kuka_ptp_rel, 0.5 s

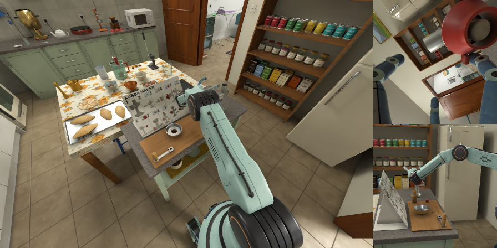R joints 9 62 59 -101 74 11, 670 -352 232, 18 -98 -1, 85 16 -50, 124, tips 0 -68 147, 63 36 146, -59 34 147. Torso joints 282. Base. Camera 42 173 731, 59 -31 -75, -47 -88 0

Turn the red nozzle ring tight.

PTP_REL {A1 2.35, A2 -10.94, A3 21.43, A4 -4.48, A5 0.66, A6 11.04}
GRIP(119.9)
SET_index({index_x -3.6, index_y -2.2, index_z 0.2})
